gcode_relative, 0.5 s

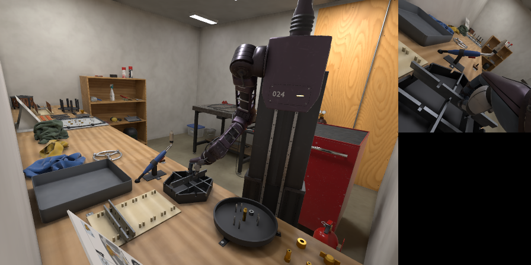R 63 -352 75, 3 -15 -99, -38 -92 13, 0, tips 12 34 104, 19 45 105, 6 45 105, -8 35 47, -17 32 45. Base. Camera 796 7 521, -87 -40 -27, -43 90 6

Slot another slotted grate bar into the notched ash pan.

G91 G1 X0.3 Y0.1 Z-11.8 A0.4 B-0.3 C0.0 S0.0
